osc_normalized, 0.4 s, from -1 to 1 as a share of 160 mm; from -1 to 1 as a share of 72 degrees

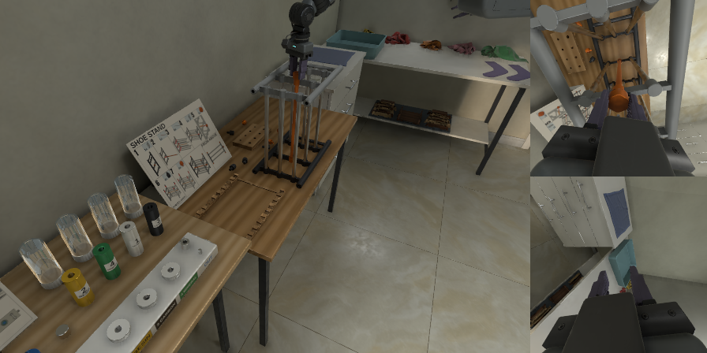R 520 -253 468, 67 55 -50, 37 34 87, 40. L -86 887 412, 1 0 -100, -88 -47 -1, 35. Base. Camera -1233 1276 862, 76 -18 -62, -22 -98 0

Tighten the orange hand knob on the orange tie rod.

[0.000, 0.000, 0.000, 0.000, 0.000, 0.000, 0.15, 0.000, 0.000, 0.000, 0.000, 0.003, -0.092, 0.41, 0.000, 0.000, 0.000]
